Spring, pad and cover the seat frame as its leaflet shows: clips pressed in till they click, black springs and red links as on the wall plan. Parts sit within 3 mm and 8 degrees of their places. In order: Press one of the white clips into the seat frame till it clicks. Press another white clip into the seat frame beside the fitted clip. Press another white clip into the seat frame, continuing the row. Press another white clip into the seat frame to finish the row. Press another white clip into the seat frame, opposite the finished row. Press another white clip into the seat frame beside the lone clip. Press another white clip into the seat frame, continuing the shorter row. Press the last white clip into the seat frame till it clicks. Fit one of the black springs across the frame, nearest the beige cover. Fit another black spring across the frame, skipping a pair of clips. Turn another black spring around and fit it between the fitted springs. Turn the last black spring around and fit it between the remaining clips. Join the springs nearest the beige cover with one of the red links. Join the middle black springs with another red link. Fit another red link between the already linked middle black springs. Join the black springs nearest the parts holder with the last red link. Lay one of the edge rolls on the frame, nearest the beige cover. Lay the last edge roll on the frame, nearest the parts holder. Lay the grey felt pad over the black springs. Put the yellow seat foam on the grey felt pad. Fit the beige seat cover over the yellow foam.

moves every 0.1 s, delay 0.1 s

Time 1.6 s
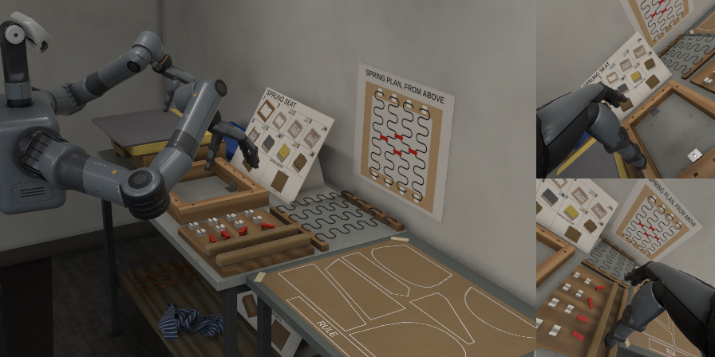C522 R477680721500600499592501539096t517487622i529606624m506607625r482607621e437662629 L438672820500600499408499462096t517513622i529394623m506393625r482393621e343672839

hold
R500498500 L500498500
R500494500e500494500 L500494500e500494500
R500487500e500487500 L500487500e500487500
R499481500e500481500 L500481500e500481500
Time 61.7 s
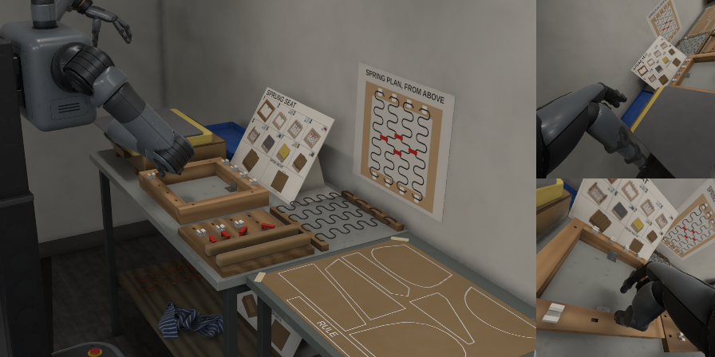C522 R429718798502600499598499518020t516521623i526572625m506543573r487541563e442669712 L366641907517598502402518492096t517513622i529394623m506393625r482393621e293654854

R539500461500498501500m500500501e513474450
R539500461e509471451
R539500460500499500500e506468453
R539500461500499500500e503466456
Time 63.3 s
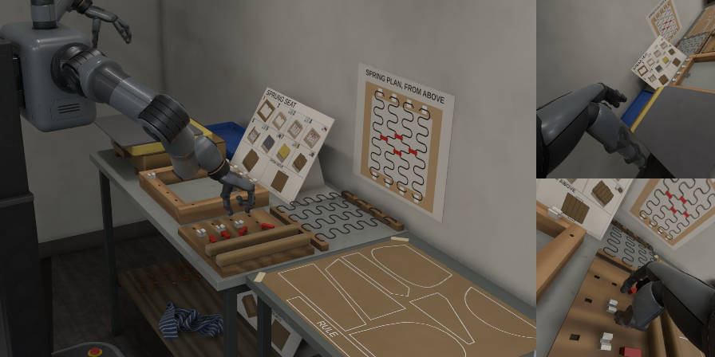C522 R482725746499600501597501525021t516521623i526572625m506544575r487541566e444631662 L366641907517598502402518492096t517513622i529394623m506393625r482393621e293655854

hold
R500501500t501502500i500498500
R500506501t501504500i500496500
R500512501
R499515501i500496500
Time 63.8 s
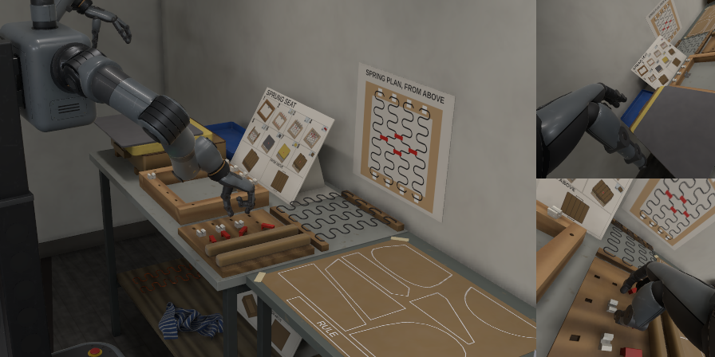C522 R482726746500600501597500525018t517522623i526570625m506544575r487541566e444632662 L366641907517598502402518492096t517513622i529394623m506393625r482393621e293655854

R500515500500501500500t500503500i500496500e501508504
R499512500i500496500
R500508500i500496500
R500505500t500503500i500496500
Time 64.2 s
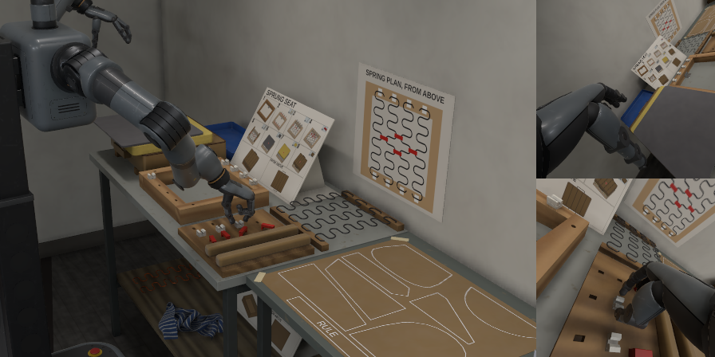C522 R482732746499600501597500524012t517526623i525565625m506544575r487541566e444636664 L366641907517598502402518492096t517513622i529394623m506393625r482393621e293654854

R500502500i500496500
Rt500498500i500501500
Rt500508498i499492497m500500499r500500499
Rt502518495i499482493m500500497r500500497
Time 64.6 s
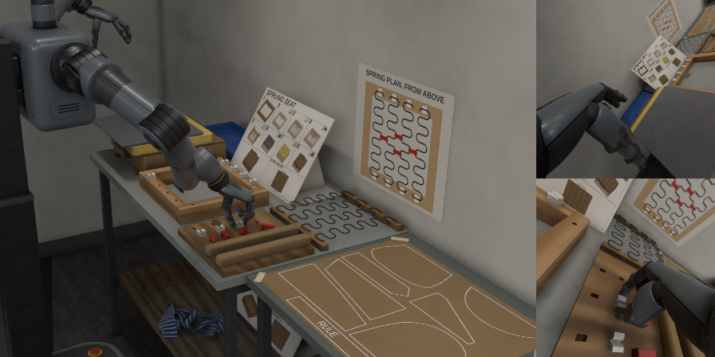C522 R482733746499600501597500524010t517527623i525563625m506544575r487541566e444637664 L366641907517598502402518492096t517513622i529394623m506393625r482393621e293654854

Rt502522493i498479491
Rm500500497r500500497
Ri498479491m500500497r500500497
Rt505521494i498478491m500500497
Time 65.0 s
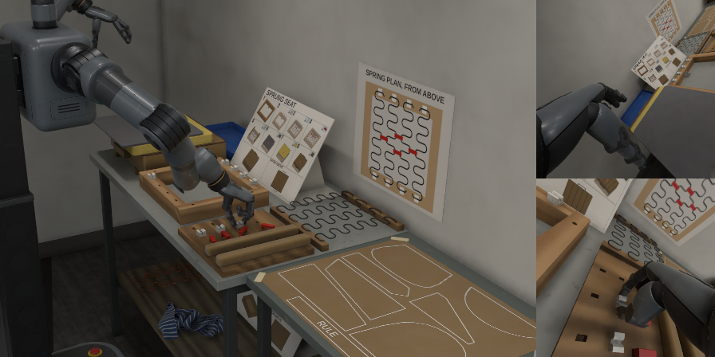C522 R482733747499600501597500524006t515530622i525561624m506544571r487541563e444637664 L366641907517598502402517492096t517513622i529394623m506393625r482393621e293654854

Rt505521493m500500497r500500497
R499500499i498477490m500500497
Rt506522492m500500497r500501497
Rt506523492i498475489m500500497
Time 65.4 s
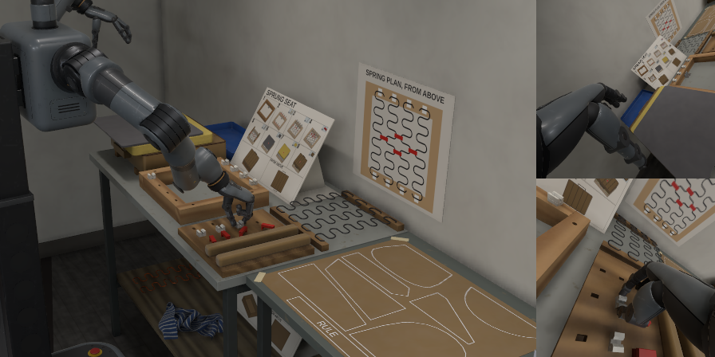C522 R482733746500600501597500524006t515530623i525561624m506544567r487541560e444637664 L366641907517598502402517492096t517513622i529394623m506393625r482393621e293654854

Rm500500497r500501498
R499493500
R499482500
R495471503i498475488m500501499r500501499
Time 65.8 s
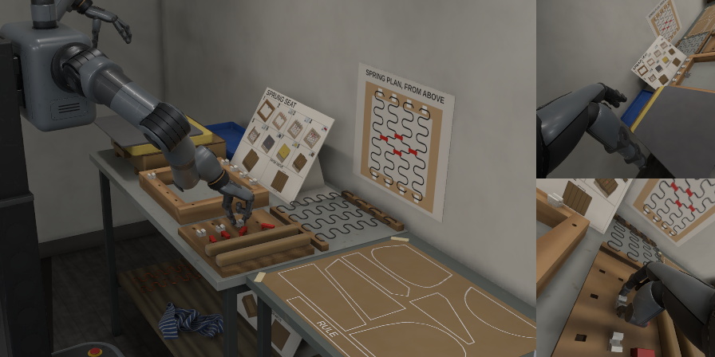C522 R482731746500600501597500524006t515530623i525561625m506544564r487542557e444636664 L366641907517598502402517492096t517513622i529394623m506393625r482393621e293654854

R488464510
R479470520
R469484529e507511511
R463496534e508525519
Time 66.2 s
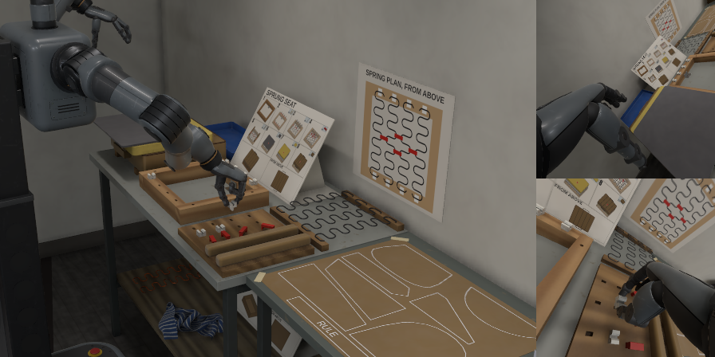C522 R475719752500600501597500524006t515530623i525561624m506545563r486543556e445631663 L366641907517598502402518492096t517513622i529394623m506393625r482393621e293654854

R462501535e506532522
R461502535e504535526
R461502535500499500500e502536529
R461502535e501535533
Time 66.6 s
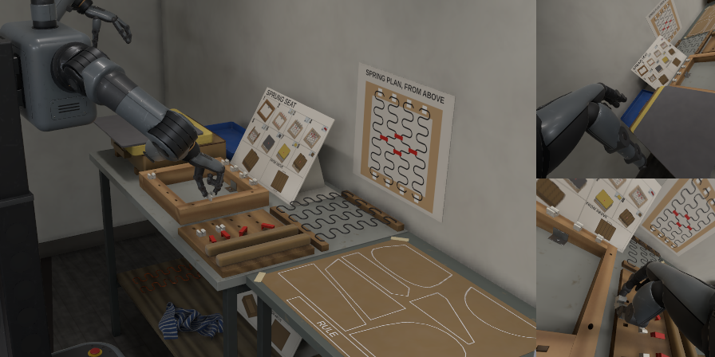C522 R458719767499600501597500524006t515530623i525561624m506545563r486543556e447644672 L366641907517598502402517492096t517513622i529394623m506393625r482393621e293654854

R461502535t507524491e499534536
R461502536e496533539
R461502535e493531541
R462502534e491527542
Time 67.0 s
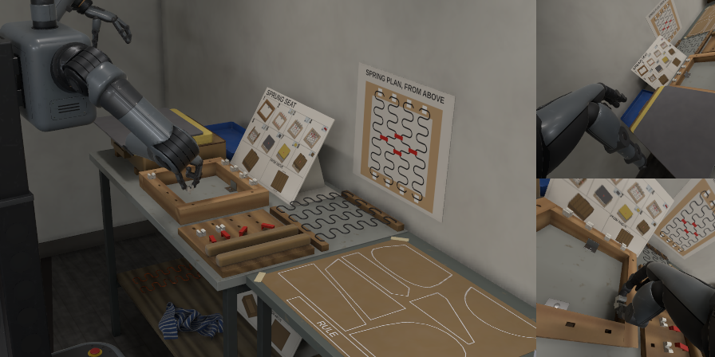C522 R441719782499600501597500524006t516530623i525561624m506545563r486543556e447659688 L366641907517598502402517492096t517513622i529394623m506393625r482393621e293654854

R462501534e489524543
R464501532e487521541
R468501529e486517536
R473501524e487512530
